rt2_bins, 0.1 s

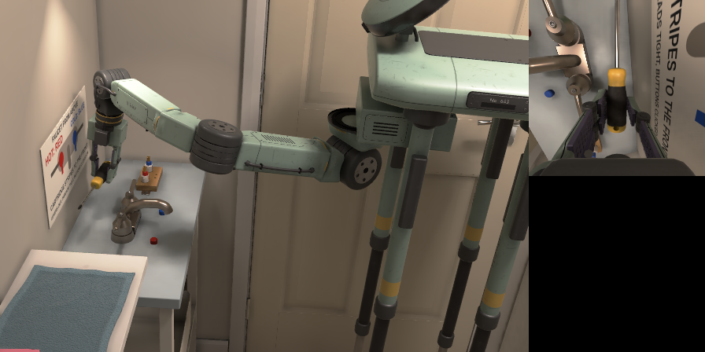R 839 -33 114, 15 -1 -99, 99 -5 15, 31. Camera 331 1394 954, 6 -87 -49, -99 -10 6

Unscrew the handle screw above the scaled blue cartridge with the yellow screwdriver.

0 110 116 131 126 131 103 215
